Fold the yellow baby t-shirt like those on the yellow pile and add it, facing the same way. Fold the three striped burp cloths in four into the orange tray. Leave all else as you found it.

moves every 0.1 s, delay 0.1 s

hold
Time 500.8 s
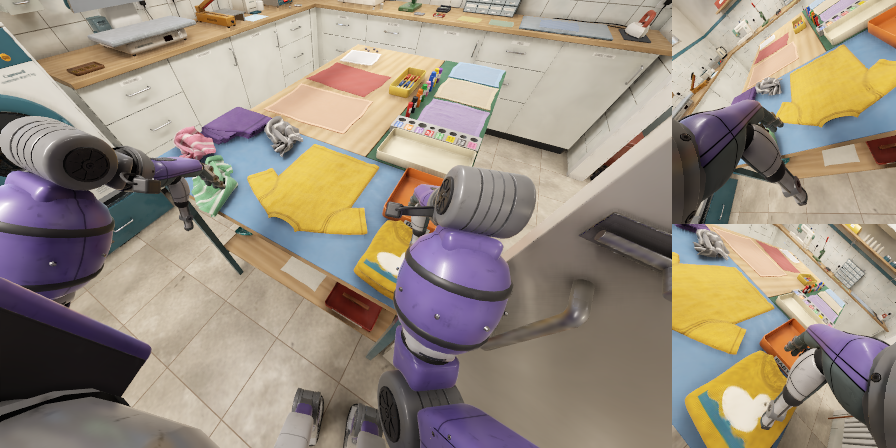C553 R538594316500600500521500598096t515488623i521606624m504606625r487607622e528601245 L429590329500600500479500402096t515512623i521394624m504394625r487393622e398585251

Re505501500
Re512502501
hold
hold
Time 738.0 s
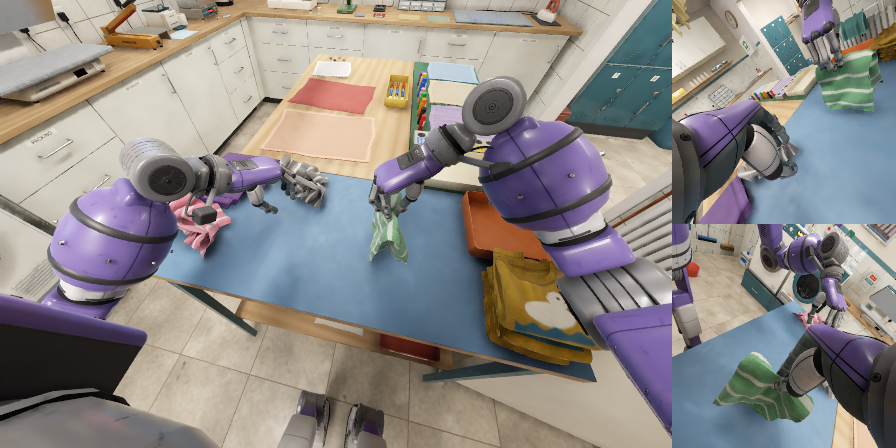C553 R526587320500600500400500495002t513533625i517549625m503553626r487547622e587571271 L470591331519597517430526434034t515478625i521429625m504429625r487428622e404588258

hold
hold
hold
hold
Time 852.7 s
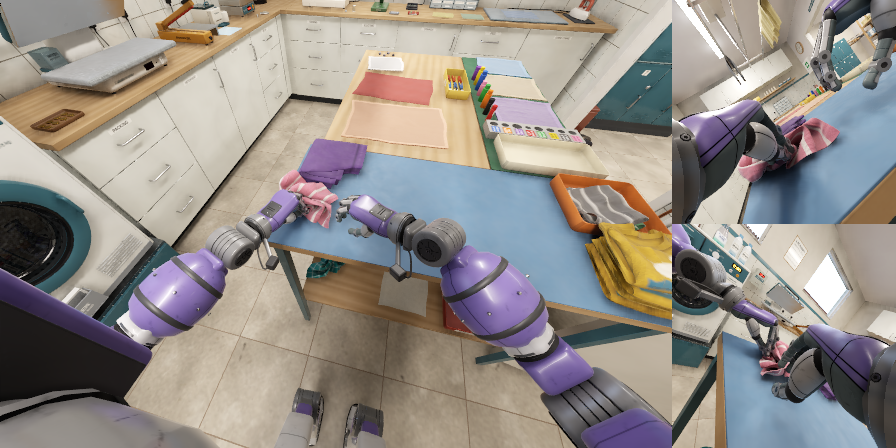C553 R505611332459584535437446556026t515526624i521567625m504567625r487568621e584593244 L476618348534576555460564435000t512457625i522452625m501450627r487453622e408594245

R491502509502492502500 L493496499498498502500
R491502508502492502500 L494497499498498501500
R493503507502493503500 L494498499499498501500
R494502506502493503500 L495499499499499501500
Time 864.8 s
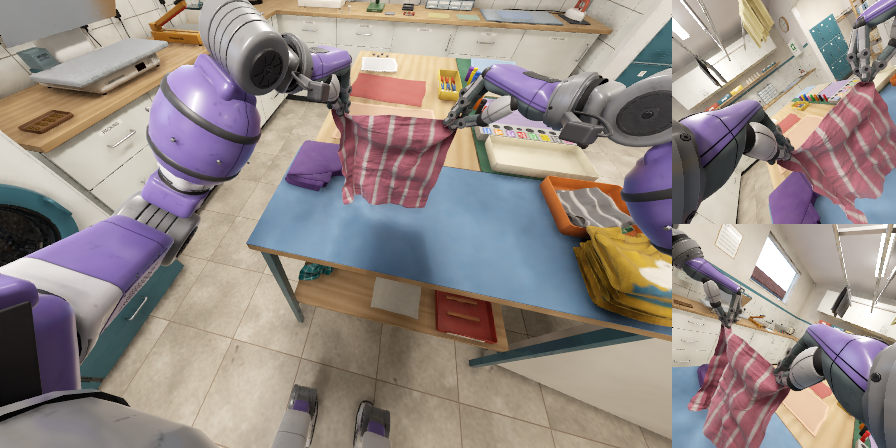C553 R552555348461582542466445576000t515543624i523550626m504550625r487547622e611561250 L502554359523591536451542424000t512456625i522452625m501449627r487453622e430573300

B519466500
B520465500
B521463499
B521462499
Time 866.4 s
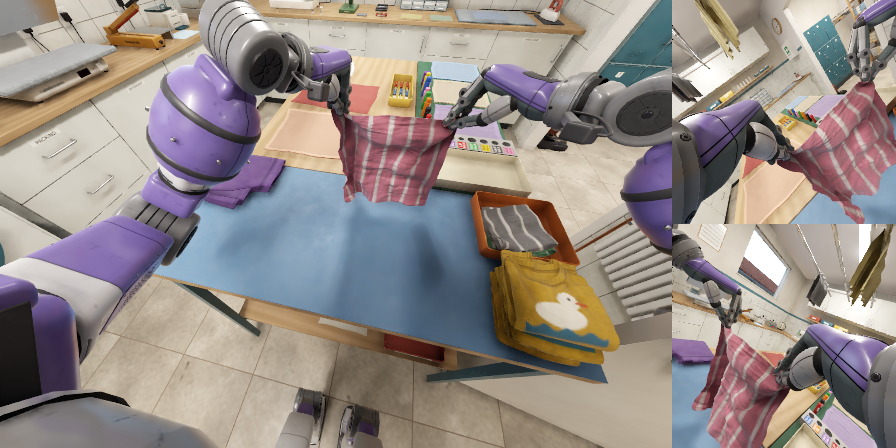C553 R552555348461582542466445576000t515543624i523550626m504550625r487547622e610561250 L502555359522591536451542423000t512456625i522452625m501449627r487453622e429572300

hold
hold
hold
L500500500
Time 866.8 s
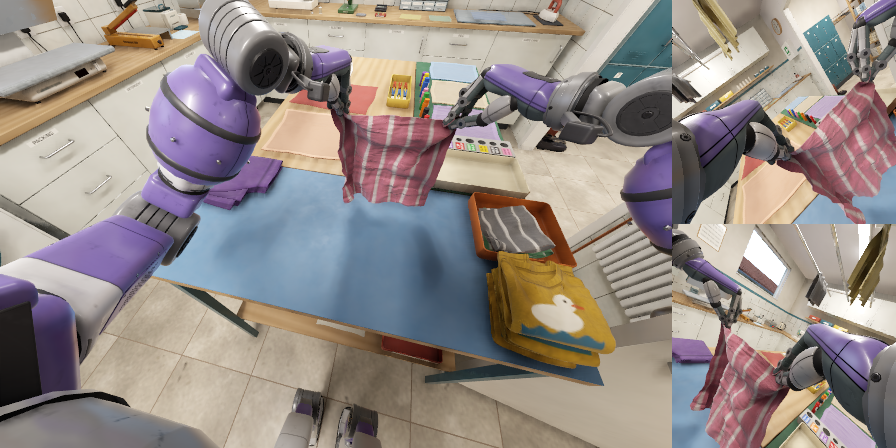C553 R552555348461582542466445576000t515543624i523550626m504550625r487547622e611561250 L502555359522591536451542424000t512456625i522452625m501449627r487453622e429572300

hold
hold
hold
hold
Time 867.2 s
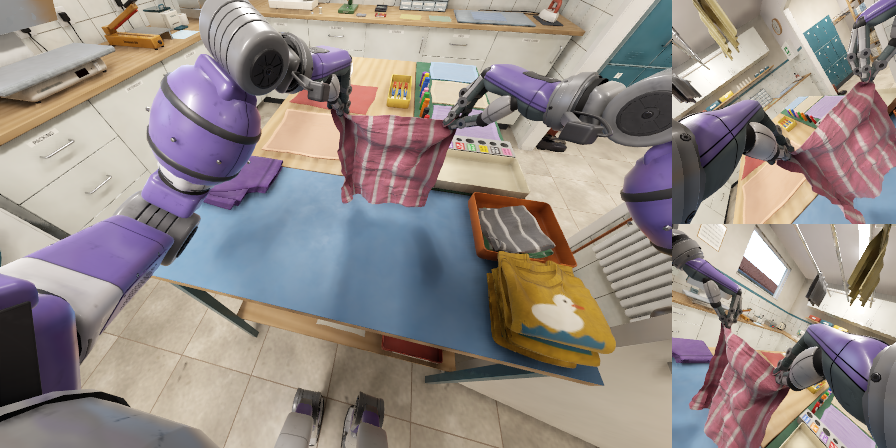C553 R552555348461582542466445576000t515543624i523550626m504550625r487547622e611561250 L502555359522591536451542424000t512456625i522452625m501449627r487453622e429573300

hold
hold
hold
hold
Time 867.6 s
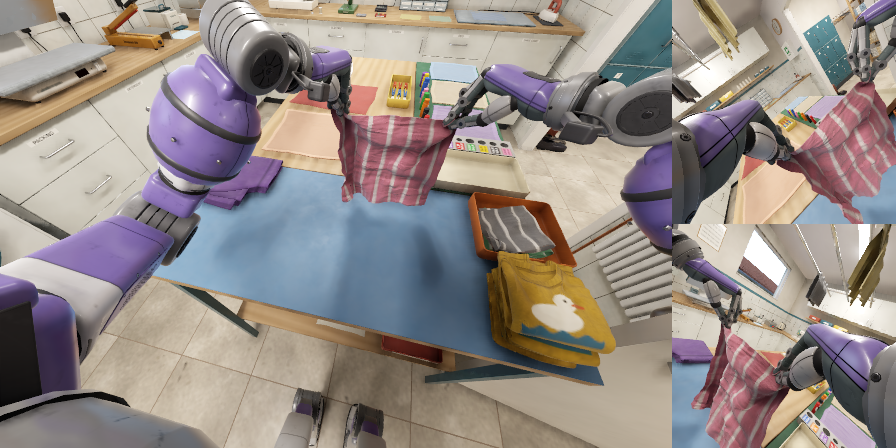C553 R552555348461582542466445576000t515543624i523550626m504550625r487547622e611561250 L502555359522591536451542424000t512456625i522452625m501449627r487453622e429573300

hold
hold
hold
hold
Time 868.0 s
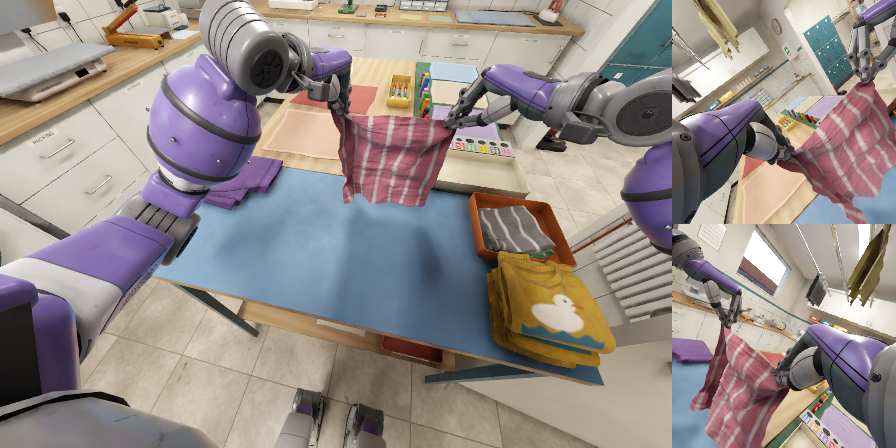C553 R552555348461582542466445576000t515543624i523550626m504550625r487547622e611561250 L502555359522591536451542424000t512456625i522452625m501449627r487453622e430573300

hold
hold
hold
hold
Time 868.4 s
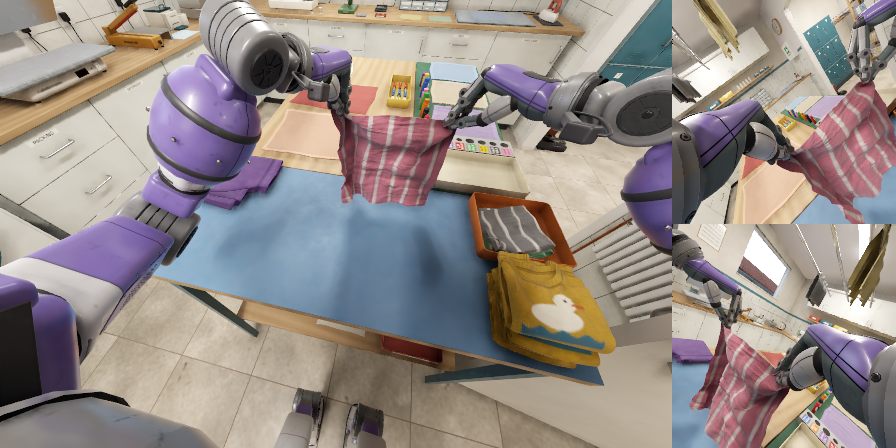C553 R552555348461582542466445576000t515543624i523550626m504550625r487547622e611561250 L502555359522591536451542424000t512456625i522452625m501449627r487453622e430573300

hold
hold
R500500501 L500500501
R503502507500501500500 L503502507500499500500
R506504513500502500500 L506504513501498500500
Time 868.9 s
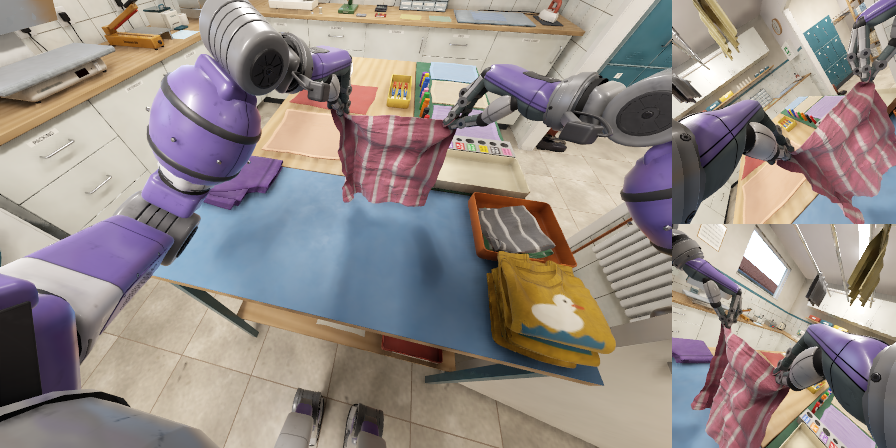C553 R552555348461582542466445576000t515543624i523550626m504550625r487547622e610561250 L502555359522591536451542423000t512456625i522452625m501449627r487453622e430572300

R508505516500503501500 L508505516501497499500
R508505517500503501500 L508505516501497499500
R508504516500503500500 L507504515501498499500
R508504516500503500500 L507505516501498500500
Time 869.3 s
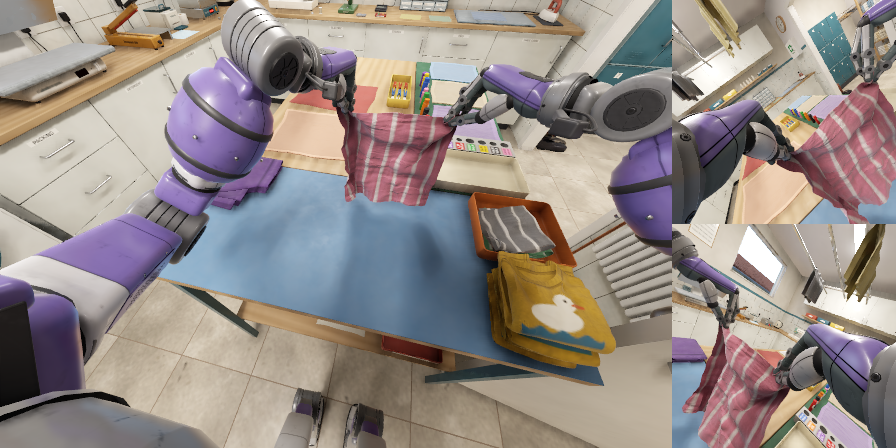C553 R556557355462582543469445577000t515543624i523550626m504550625r487547622e608562254 L505557366522590538455543422000t512456625i522452625m501450627r487453622e434573301

R507504517500503500500 L507505516501497500500
R508505517500503500500 L508505516501497499500
R508505516500503500500 L507505516501497499500
R507505514500503500500 L507505514501497500500
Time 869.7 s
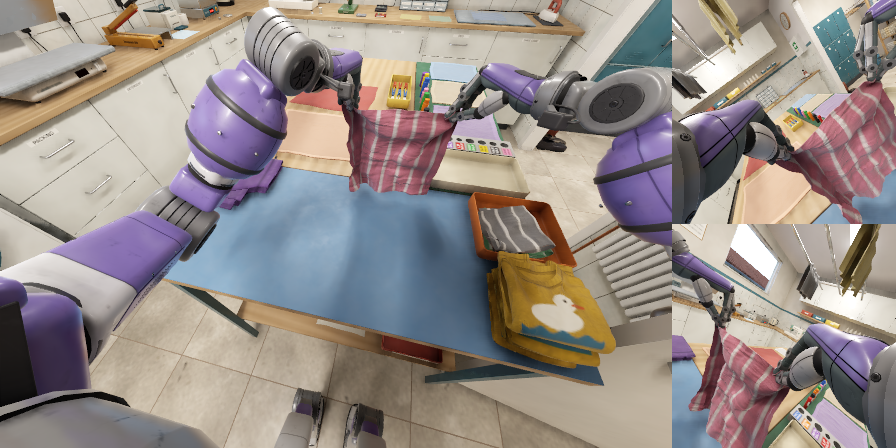C553 R559559362464582545472445579000t515543624i523550626m504550625r487547622e606562257 L508559372521589539458545421000t512456625i522452625m501450627r487453622e438572302

R504505506499502500500 L503505506
R500506496498502500500 L500506496499499500500
R498507490498502500500 L498507490
R497507488498501500500 L497506488498500501500
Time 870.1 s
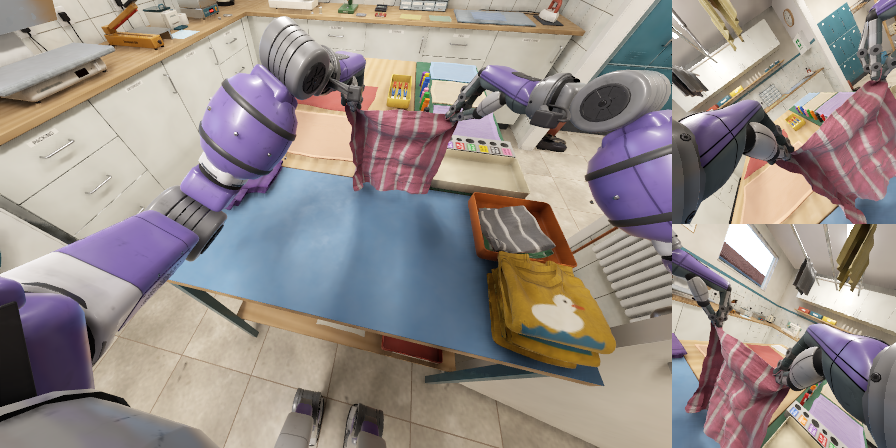C553 R560561363465582544475446580000t515543624i523550626m504550625r487547622e605562258 L509561374520590540460544420000t512456625i522452625m501450627r487453622e439573302

R497506488498501500500 L497507487
R497507487498501500500 L497507487498500501500
R497508486498501500500 L497508486498499501500
R497507485498502500500 L497508485498499501500
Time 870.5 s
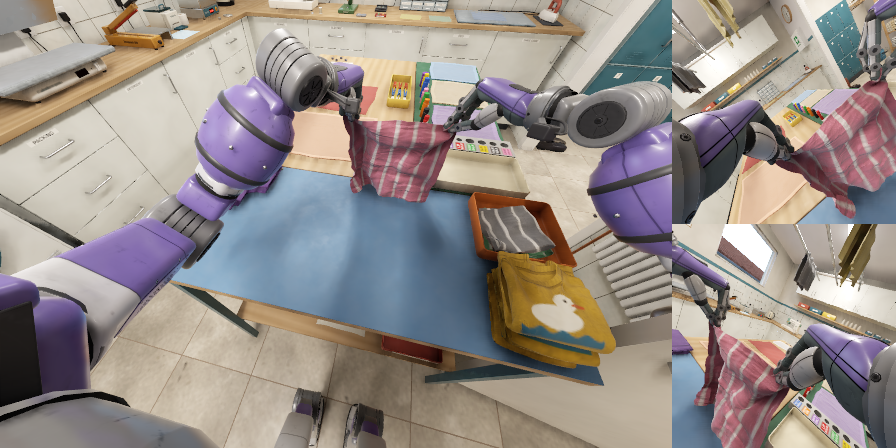C553 R559564358466584543476448582000t515543624i523550626m504550625r487547622e607564254 L508564369519591538459542419000t512456625i522452625m501450627r487453622e437575300

R497508483497502500500 L497508484498500501500
R496508483497501500500 L496508483498500501500
R496508483498501500500 L496508483498499501500
R496509483498501500500 L497509483498499501500
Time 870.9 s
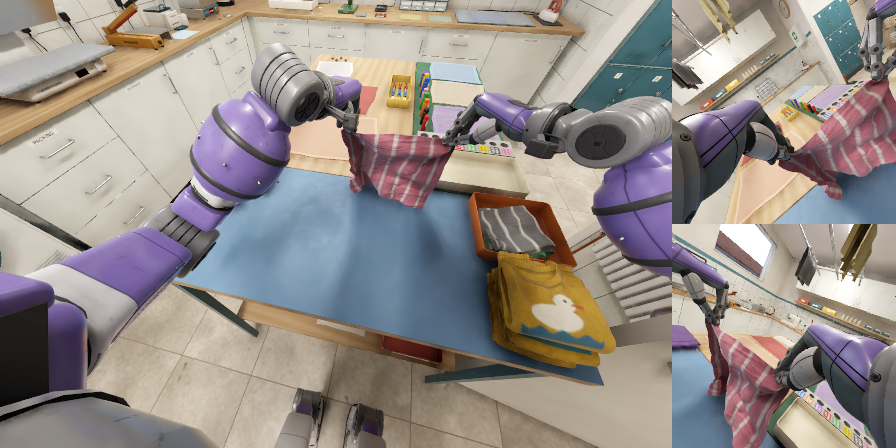C553 R558567351467585540478451584000t515543624i523550626m504550625r487547622e609565249 L507567362518592535459539418000t512456625i522452625m501450627r487453622e435578297

R496509482497501500500 L496510482498500501500
R496510482497501500500 L496510482498500501500
R495510481498501500500 L496510481498500501500
R496510481498502500500 L496510481498500501500
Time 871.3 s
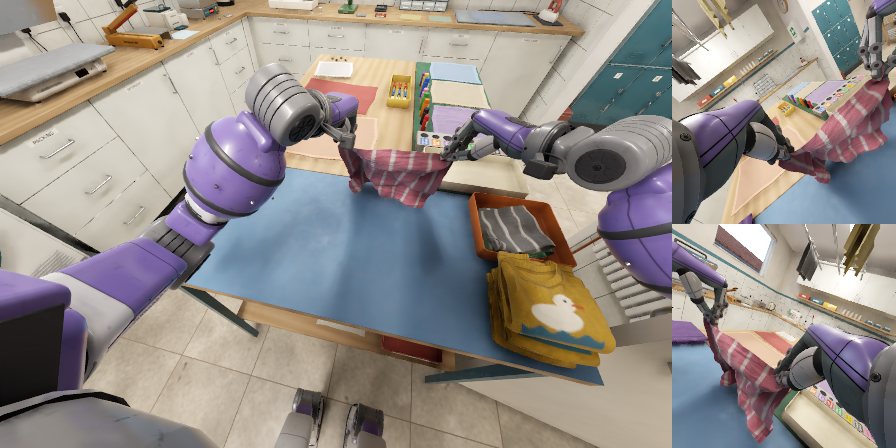C553 R556572343467587538480454587000t515543624i523550626m504550625r487547622e612566241 L505572353516593533460537416000t512456625i522452625m501450627r487453622e432582293

R496510481498502500500 L496510482498499501500
R496511482497501500500 L496511482498499501500
R496512482497501500500t503524489 L496512482498500501500
R496512482 L496512482498500502500
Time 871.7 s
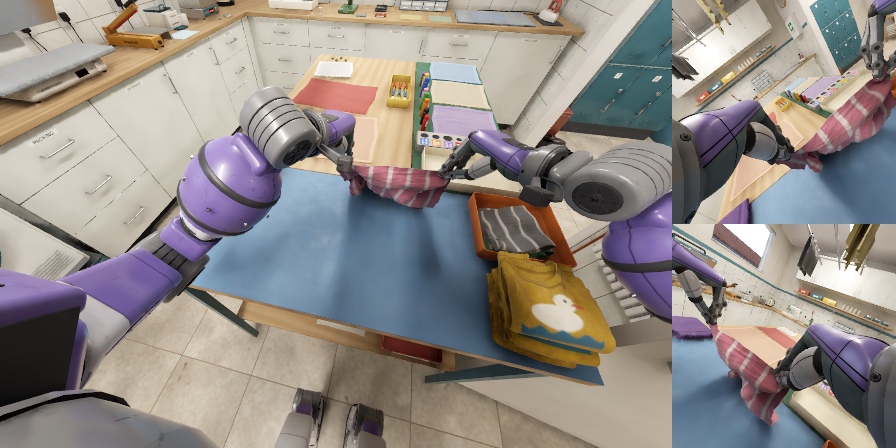C553 R554576335468588536482457589000t515543624i523550626m504550625r487547622e613567235 L503576345515594530460534415000t512456625i522452625m501450627r487453622e429586288

R496512482498501500500 L497512482498499502500
R496512482497501500500 L497512482498499501500e492504491
R496513483497502499500 L496513483498500501500e491504490
R496513484 L496512484498500501500
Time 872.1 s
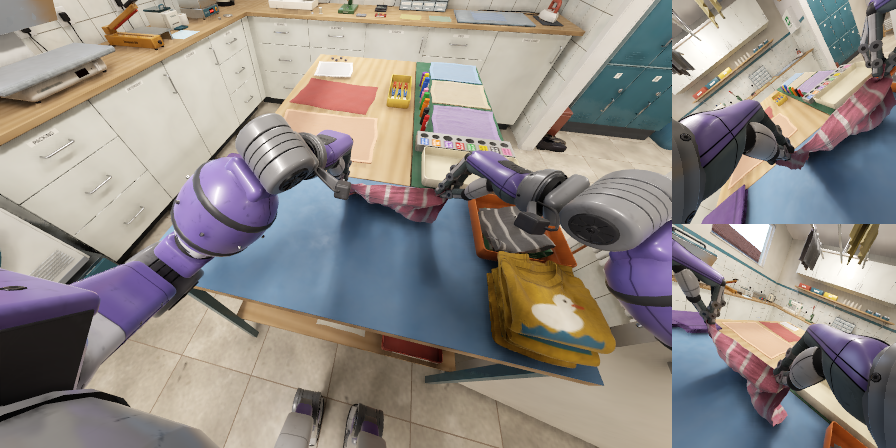C553 R552582327469589533483460590000t515544624i523550626m504550625r487547622e614567229 L502582338513595528460531414000t512456625i522452625m501450627r487453622e426588284

R496513484498501500500 L497513484498500501500
R497513484497501500500 L497513484498500501500
R497513485497501500500 L497513486498499501500
R497513486498502500500e501499489 L497513487498499501500
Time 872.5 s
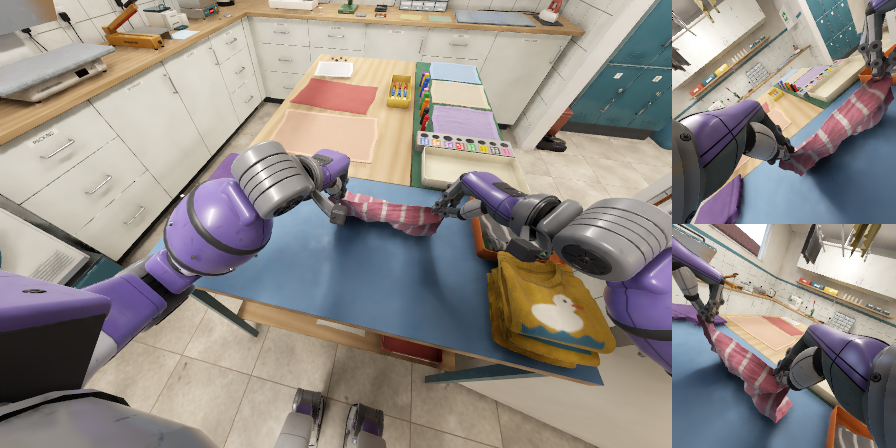C553 R551587320470590531485463592000t515544624i523550626m504550625r487547622e614568223 L500587331512596525460528413000t512456625i522452625m501449627r487453622e424590279

R497512487498502500500 L497513487498500501500
R497512488498501500500 L497512487498500501500
R497512488497501500500 L498512488498499501500
R498512489497501500500 L498512489498499501500
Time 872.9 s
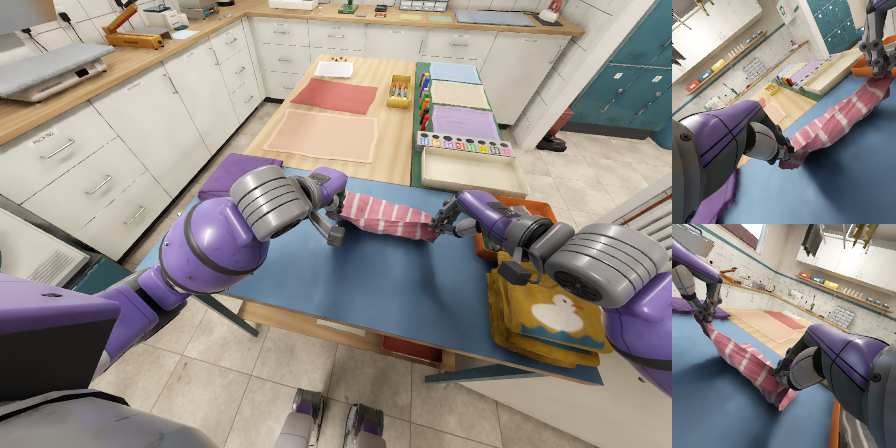C553 R550593314471591529487466593000t515544624i523550626m504550626r487547622e614568219 L499593325511597523460525412000t512456625i522452625m501449627r487453622e422592275

R498511490498501499500 L498510491498500501500
R498510491498502500500 L498510491498500501500
R498509492498502500500 L498509492498500501500
R499508493498501500500 L498509493
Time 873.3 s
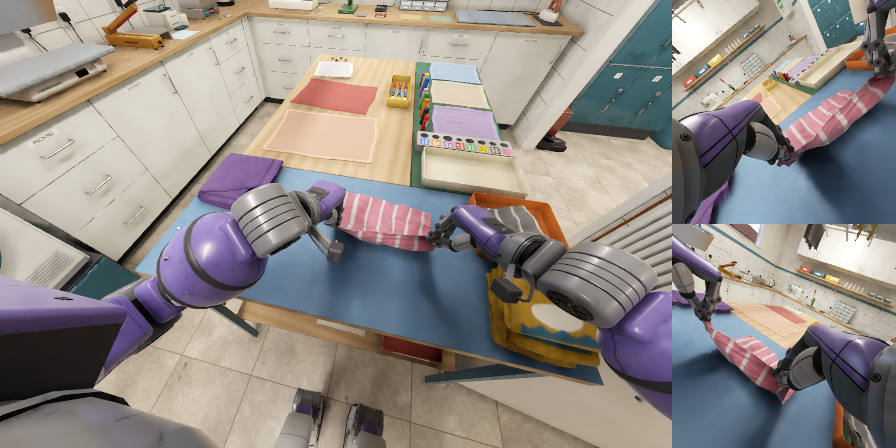C553 R549597310471592527489469594000t515544624i523550626m504550626r487547622e614569216 L498597321509598520460522411000t512456625i522452625m501449627r487453622e421594271

R499505496 L499505496
hold
hold
hold
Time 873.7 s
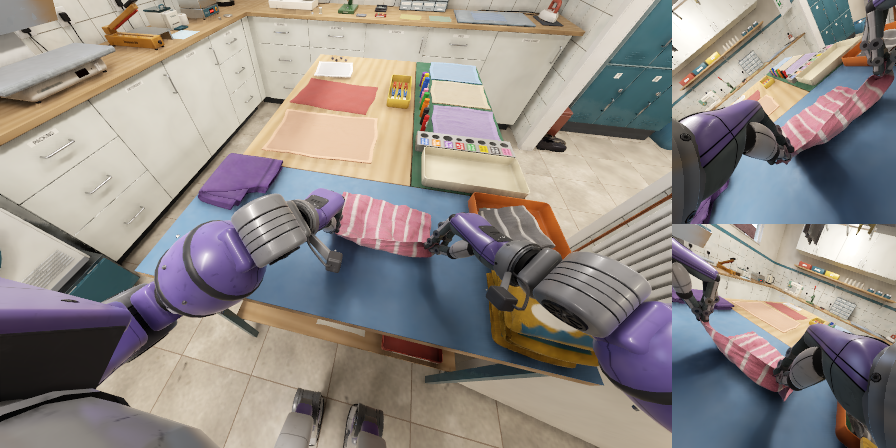C553 R549599309472592526489470595000t515544624i523550626m504550626r487547622e614569215 L498599319509598519460521411000t512456625i522452625m501449627r487453622e420594270

R501499505497502500500 L502499506497499501500
R502498509494504500500 L503498511495498502500
R503498513492504500500 L504497515494498503500
R504498514492504500500 L505497516494498502500
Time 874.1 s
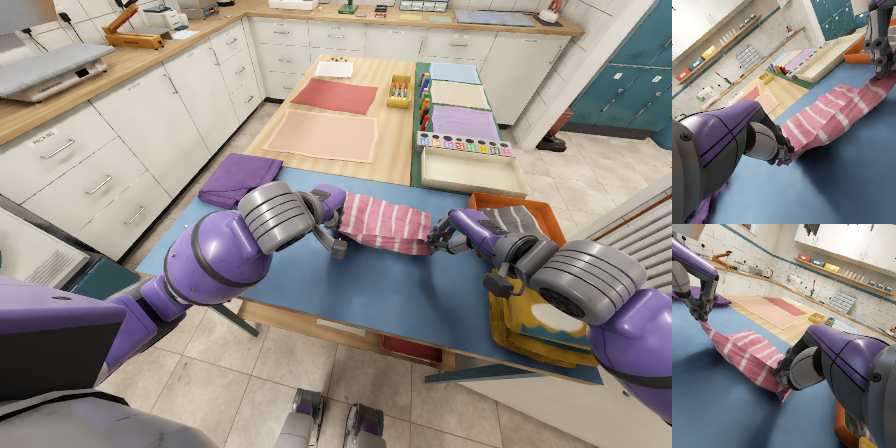C553 R549598312473594520493477597000t515544624i523550626m504550626r487547622e612571221 L499598323506599514461515409000t512456625i522452625m501449627r487453622e425593275

R504499515493504500500 L505497517494498502500
R503500516493504500500 L505498518494499502500
R504501517493504499500 L505499520494499502500
R505502518493504499500 L505501521494498502500
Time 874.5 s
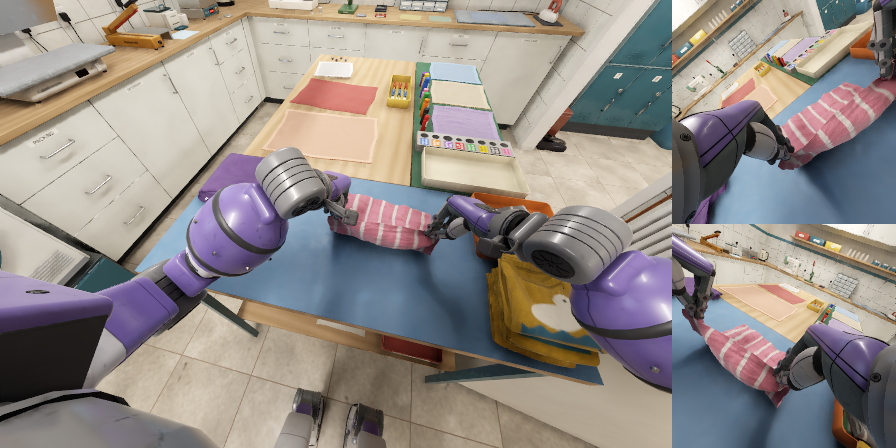C553 R551598317473596513498486599000t515544624i523550626m504550626r487547622e610573228 L500598329504600506463507408000t512456625i522452625m501449627r487453622e429592280

R505504518493504500500 L506502522494498502500
R505506518493504500500 L506504522494498502500
R505507518493504500500 L507505522495498503500
R505508519493504500500 L506507523495498503500
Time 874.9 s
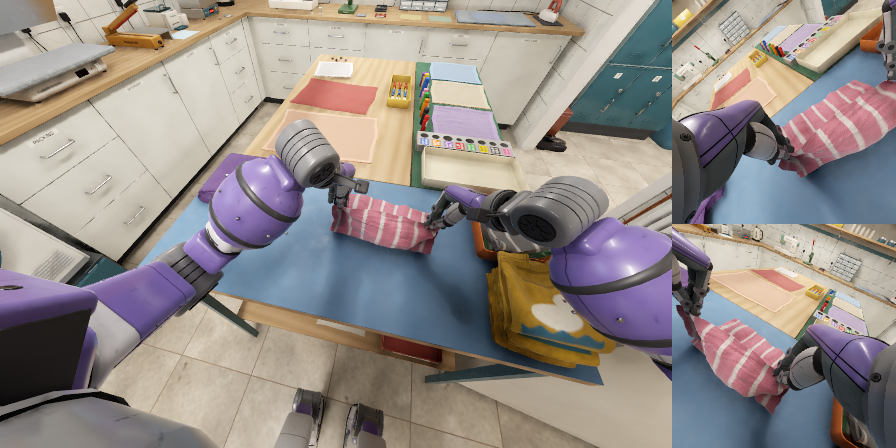C553 R553600324474597504504497600000t515544624i523550626m504550626r487547622e607575237 L503599338500600497465497406000t512456625i522452625m501449627r487453622e436589287

R505509518493504500500 L506508523494499502500
R505511518493504499500 L506510522494499502500
R504511518493504499500 L506511521495498502500
R504512517493504500500 L506513521495498502500
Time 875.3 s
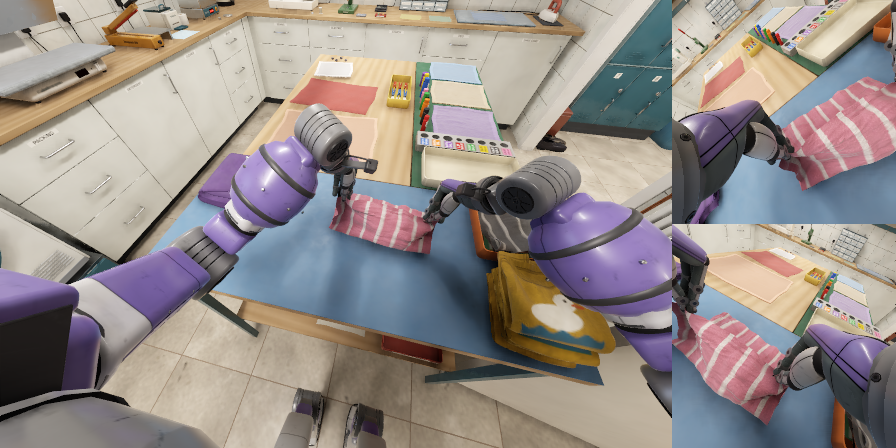C553 R555605333475597494510509599000t515544624i523551626m504550626r487547622e601576248 L506603348496599487468486406000t512456625i522452625m501449627r487453622e444585293

R504512516494504500500 L506513520495498502500
R505513515494504500500 L506514519494498502500
R504514515493504500500 L505514518494498502500
R504513515493504500500 L505515517495499502500
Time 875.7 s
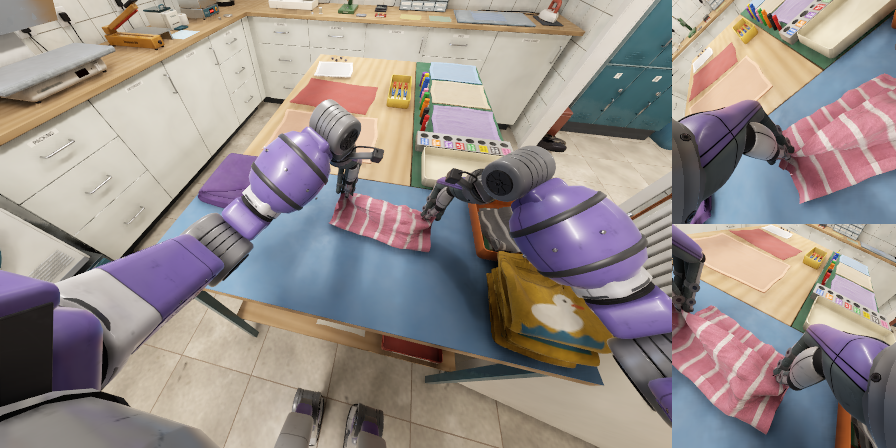C553 R556610338474596487515517597000t515544624i523551626m504550626r487547622e598577253 L508608356494598479471478407000t512456625i522452625m501449627r487453622e449582296

R504512514493504499500 L504515517495499502500
R504511513494504499500 L504514515495498502500
R502507508496502500500 L503508509
hold
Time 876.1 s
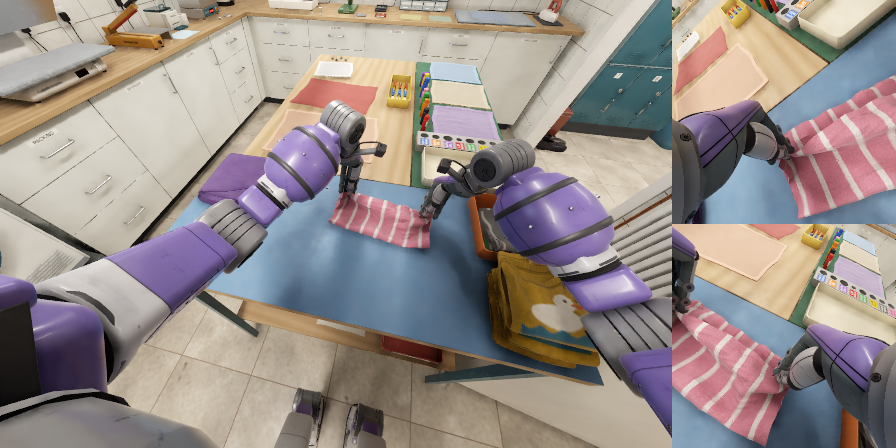C553 R558615344473594479520527594000t515545624i523551626m504550626r487547622e593576260 L509614362492595471473470408000t512456625i522452625m501449627r487453622e456578300

hold
L499499499500500500500
hold
L500500500
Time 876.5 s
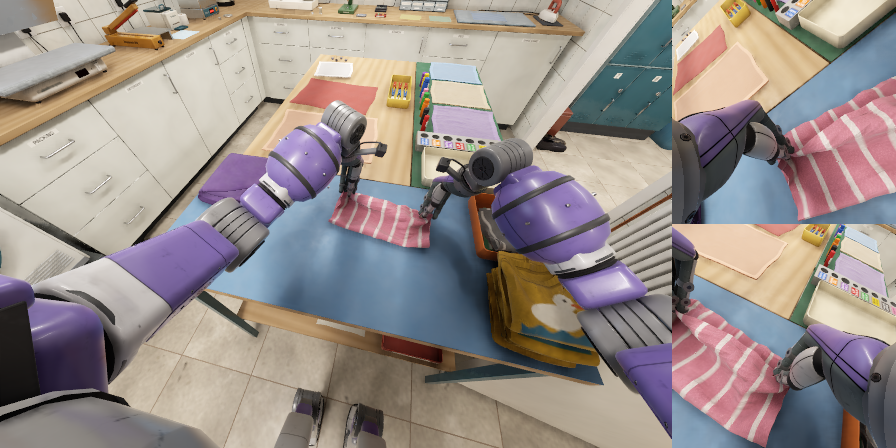C553 R558615344473594478520528594000t515545624i523551626m504550626r487547622e592576261 L509614362492595471473470408000t512456625i522452625m501449627r487453622e456577300

hold
R500501500500501499500 L501501501
R501505504499501497500 L501505506
R502508508499500496500 L502509510
R502509511498500495500 L503512511
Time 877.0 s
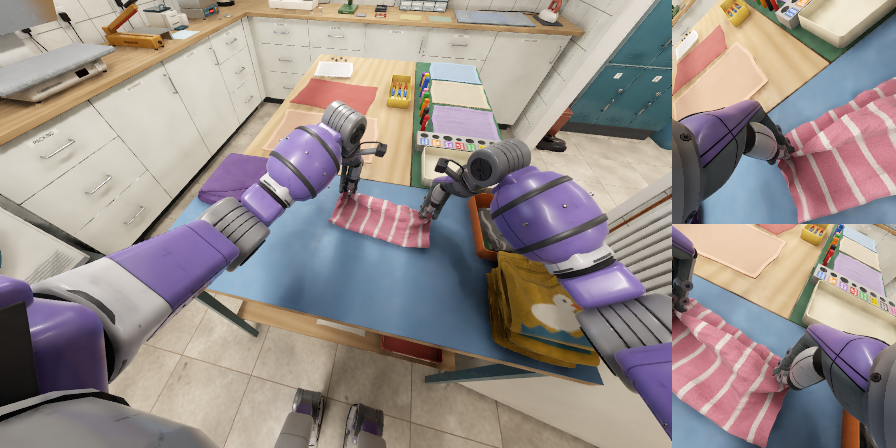C553 R558616345475594478521528594000t515545624i523551626m504550626r487547622e591576263 L510616364492595471474470408000t512456625i522452625m501449627r487453622e458576301

R502510510498500495500 L503512511
R503510510499500495500 L502511512500500500500
R503509508499500496500 L502510510
R502505505 L502506506
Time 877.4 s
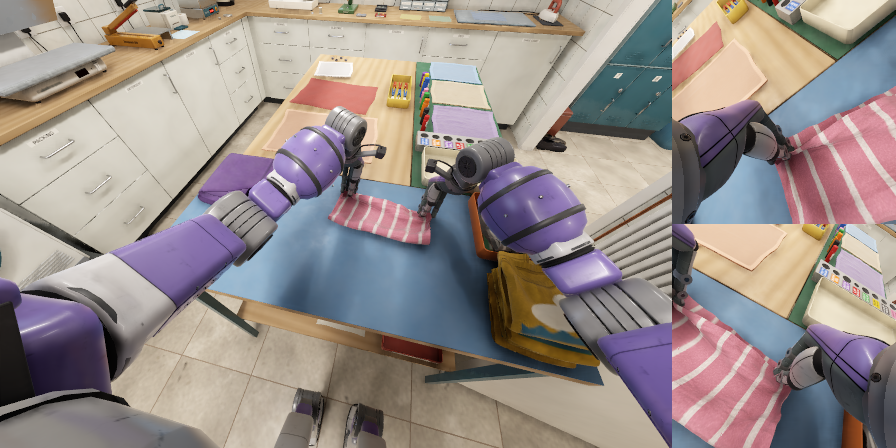C553 R560621349482595476523528593000t515545624i523551626m504550626r487547622e587575267 L511621368492595471473470409000t512456625i522452625m501449627r487453622e462574302

L501502502
hold
R500500500
hold
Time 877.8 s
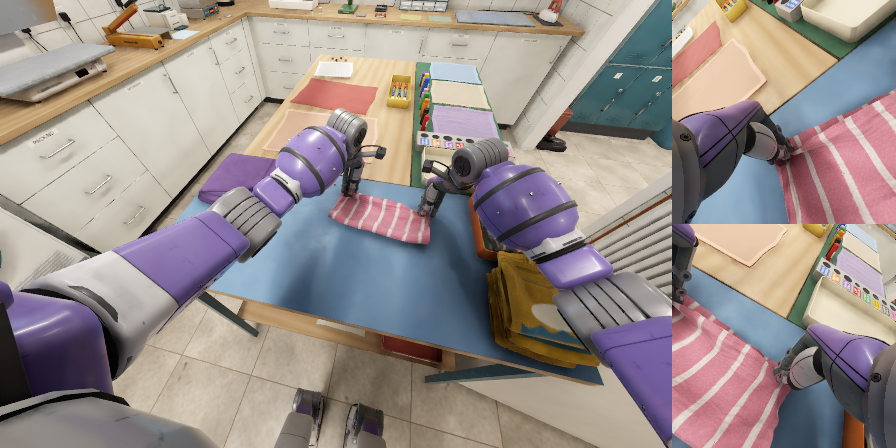C553 R560621350483595475523528593000t515545624i523551626m504550626r487547622e587575268 L511621369492595471473470408000t512456625i522452625m501449627r487453622e462574302

R500501500501500498500t503522489i496483492 Lt506472488i497515493r500499500
R499501501503501493500t502512494i497490495m500498497r500505501 L500500501504500499500t505483494i499505498m503505496r500494500
R499500503505501488500t501495499i499503499m500508499r499514501 L500500502508500498500t503503498i500494500m502493498r500490500
R499500503507500490500t500484501i499512500m500513500r500516500 L500500503511500497500t503515500i500483502m502487498r499480502
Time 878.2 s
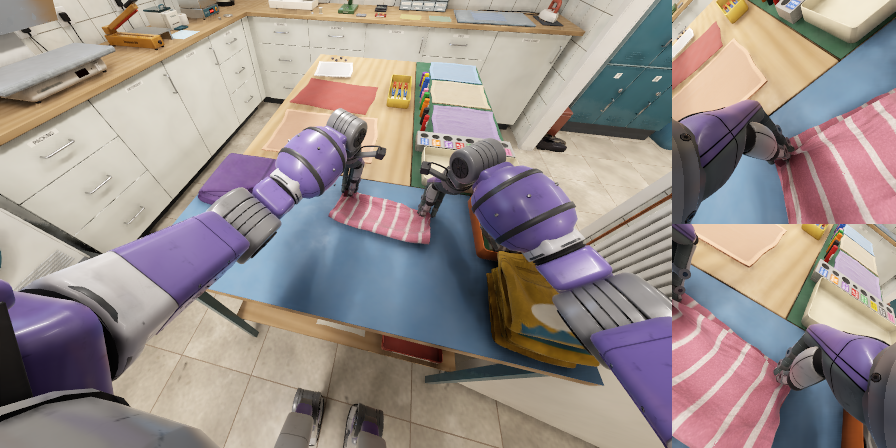C553 R560622350489597478526524594000t515545623i522552626m504551625r487550622e586575268 L511621370493596474473473407000t512455625i522452625m502448627r487450622e460576301

R501500503509500494500t500482502i499515500m500514501 L500500503511500497500t503517499i499482501m502487498r500486500
R501500502509500497500t500486502i499512500r501507499 L501500502511500497500t503517500i498485499e486511493
R501499502508500498500t500495501i499505500m500504500 L501499502510500497500t500507500i499495499m501497500
R502499504505500499500e505499497 L499499503506500498500t500501500i500500499
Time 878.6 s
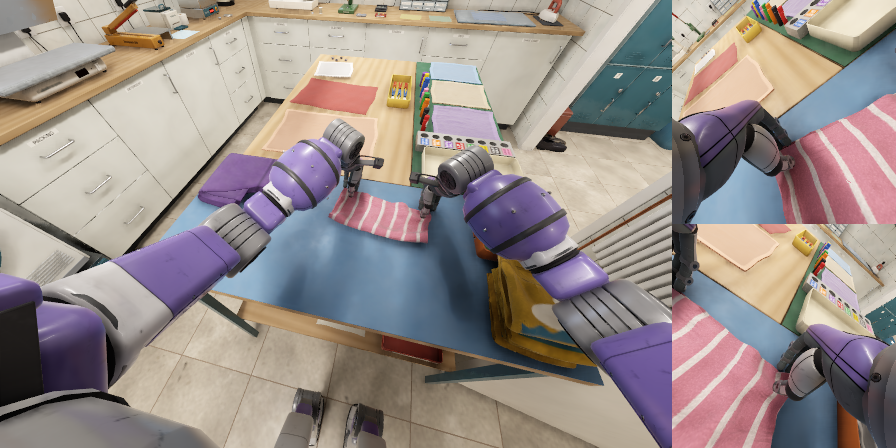C553 R560621352497599490528510596023t515528625i521566625m504566626r487565621e588577265 L511622371497599490472490404024t516473624i521433625m504434625r487435622e454581298

R505500504t500501500i500499500m500499500 L497499505i500502500
R507500505 L497500506
R507500505500500500500 L498500506
R506499505 L498499505
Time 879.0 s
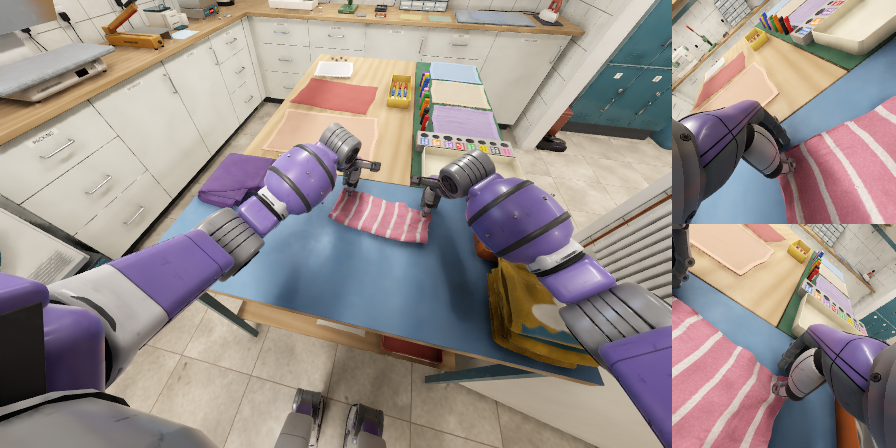C553 R563621354498600493528507596022t515528625i521566626m504565626r488566621e589576265 L510621373498600494472493404023t515472624i521434625m504435625r487434622e454580298

R505499504 L497499505
R506499504 L497499505
R506500504 L497500505
hold
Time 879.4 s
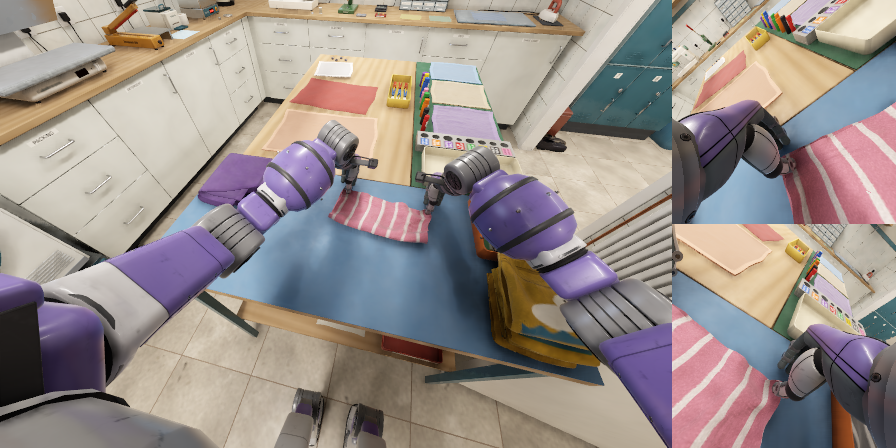C553 R565621355498600493528507596022t515528625i521566626m504565626r488566621e589575266 L510621375498600493472493404023t515472624i521435625m504435625r487434622e454579299

hold
hold
R500496500500506500500t500498500i500502500m500503500r500503500 L499493499501502499500t500504500i500496500m500495500r500495500
R500492501500512500500t500492500i500508500m500509500r500508500 L498485499503505498500t500509500i500491500m500491500r500491500
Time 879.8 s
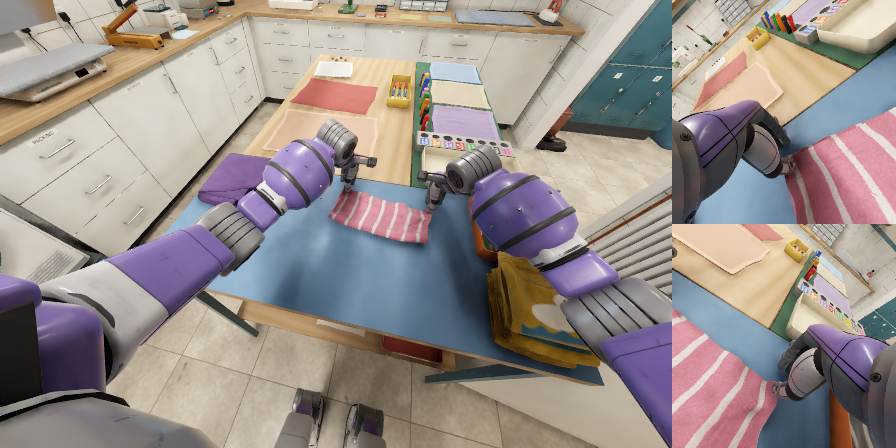C553 R566621356498600493529507596022t515528625i521566626m504565626r488566621e589575266 L509621376498600494472493404023t515472624i521435625m504435625r487434622e454579299

R500489501500514500500t500487500i500513500m500514500r500512500 L497481497504507498500
R500489500499515500500t500488500i500512500m500512500r500512500 L495480495504507498500
R499488499499515500500 L493479491503507497500
R498487498500515500500 L489479489503507497500
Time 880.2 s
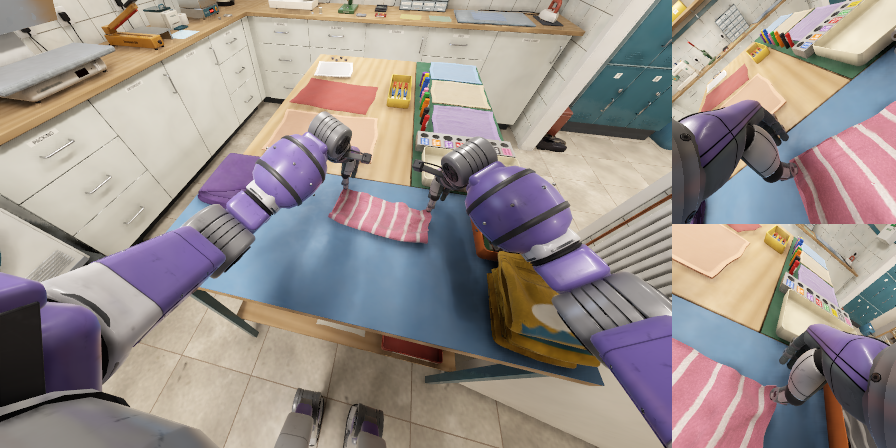C553 R566616356496600493548508587048t515516625i521578626m504579626r487579621e586575269 L508612374501600499463500407040t515480624i521426625m504426625r487426622e447580298

R496486497500514501500 L487480486503507498500
R495486496499515501500 L486480483503507498500
R495487494499515500500 L484482481503506498500
R494488493500514500500 L482484480503506498500
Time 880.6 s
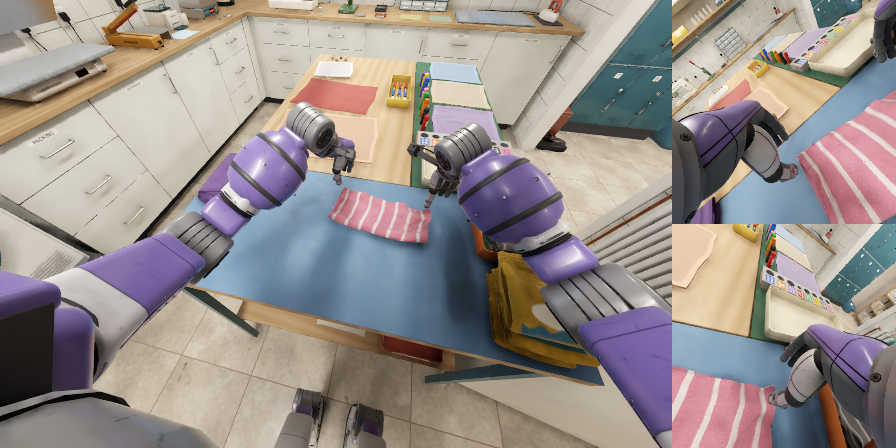C553 R564610355494600494566509575051t515514625i521580626m504580626r487581621e582574272 L502604368504600504454506412040t515481624i521426625m504426625r487425622e437582295

R493489492500514500500 L481486479503507498500
R491491491499515500500 L480487477503507498500
R491494490499515500500 L479489477503507498500
R492495490499515500500e492499505 L479490477503507498500
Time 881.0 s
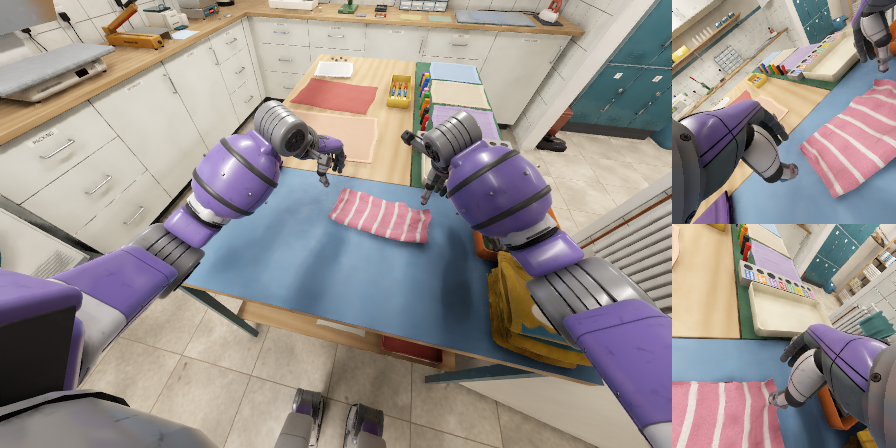C553 R561607352492600495579509561051t515514625i521580626m504580626r487581621e579575273 L495598360508599508447511416040t515481624i521426625m504426625r487425622e427583290

R492497490499515500500 L479492477503507497500
R493497492499514500500 L479493478503507497500e466494480
R492498493500514501500e494497506 L478495478503506498500
R493498494500513501500e511479510 L479495479503506498500
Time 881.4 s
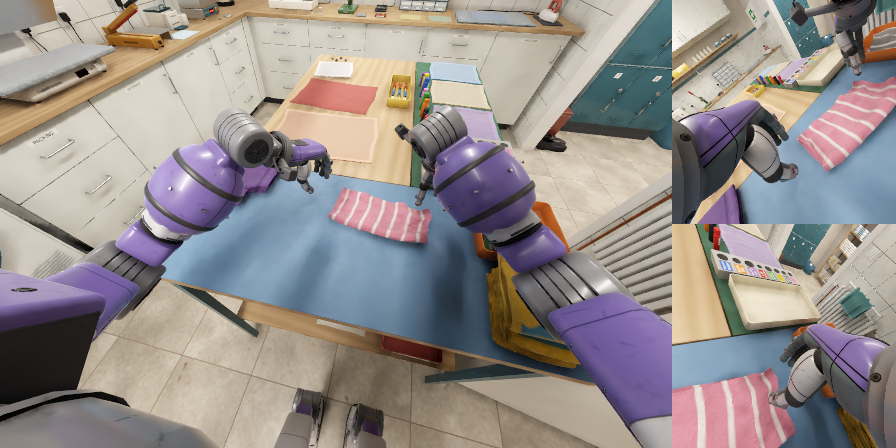C553 R558605347491600496591510540051t515514625i521580626m504580626r487581621e575574276 L486594349513598513438518424040t515481624i521426625m504426625r487425622e410581280

R497500496499508500500e515477509 L480498480503507498500
R502500498e508487504 L481498482503507498500
L482500483503506498500
L483500485502505498500
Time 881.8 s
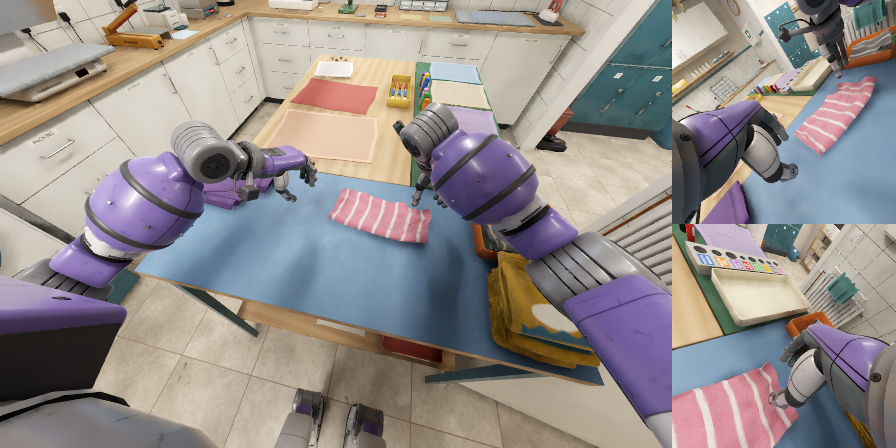C553 R556605346490599497595510531051t515514625i521580626m504580626r487581621e579568278 L478593342517597516432523430040t515481624i521426625m504426625r487425622e401578272

L484501487501503499500
L487501490
L492501494
hold
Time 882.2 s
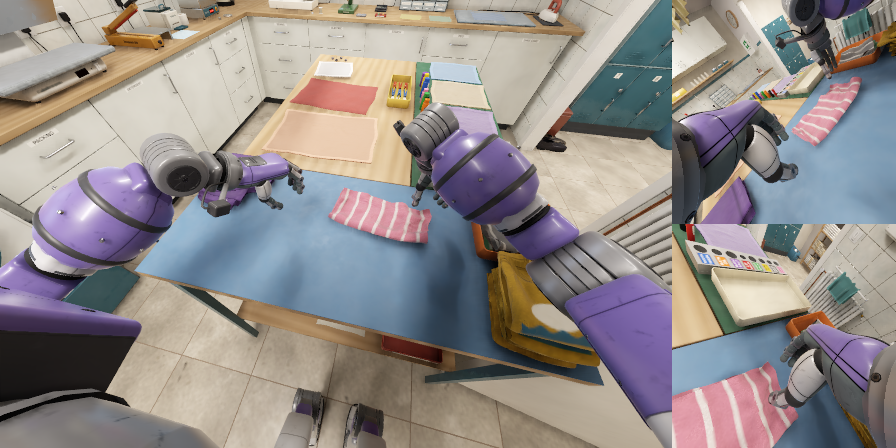C553 R556605346490599497595510531051t515514625i521580626m504580626r487581621e579568278 L472593336519596518430526434040t515481624i521426625m504426625r487425622e392574264

hold
hold
R495500500500505499500t500499500i500501500e498493506
R489501500500510499500e496483513
